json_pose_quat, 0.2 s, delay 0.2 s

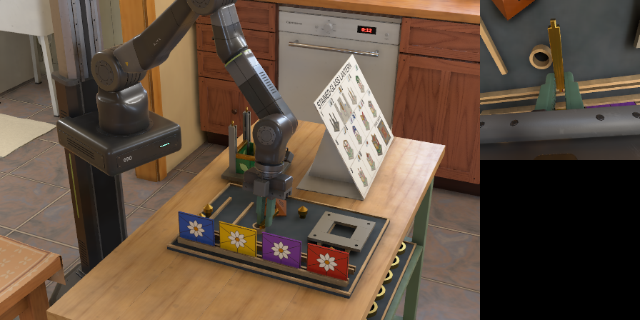R 640 10 57, 6 -16 -99, 95 33 0, 11. Base. Camera 1669 -991 958, -66 59 -46, 67 74 -1
{"arm": {"position": [0.640, 0.010, 0.057], "rotation": [0.070, 0.579, 0.811, -0.049], "gripper": 0.011}, "base": [0.000, 0.000, 0.000]}

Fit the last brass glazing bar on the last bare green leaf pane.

{"arm": {"position": [0.579, 0.062, 0.138], "rotation": [0.062, 0.688, 0.721, -0.060], "gripper": 0.000}}
